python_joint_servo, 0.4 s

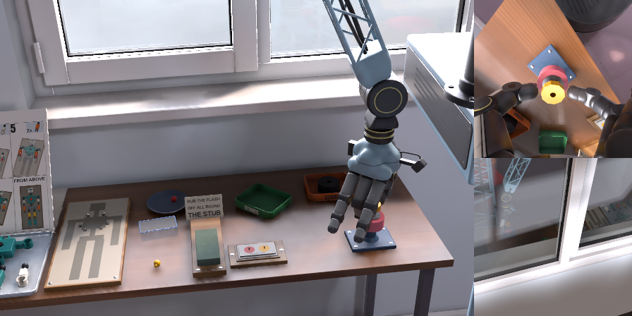R joints -52 70 -20 128 -51 -25 -50, 405 205 87, -1 0 -100, -80 60 1, 44, tips 0 -35 158, 30 124 157, 0 32 160, -30 123 159. Torso joints 721. Camera -672 470 824, 87 2 -48, 0 -100 -4
arm.servo_j([-0.904, 1.219, -0.345, 2.233, -0.884, -0.435, -0.880])
arm.gripper.move(0.044)
arm.move_thumb(0.000, -0.035, 0.158)
arm.move_index(0.030, 0.124, 0.157)
arm.move_middle(0.000, 0.032, 0.160)
arm.move_ring(-0.030, 0.123, 0.159)
torso.move(0.721)

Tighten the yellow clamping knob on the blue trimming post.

arm.servo_j([-1.133, 1.324, -0.552, 2.238, -1.011, -0.650, -1.470])
arm.move_middle(0.000, 0.033, 0.160)
arm.move_ring(-0.030, 0.125, 0.156)
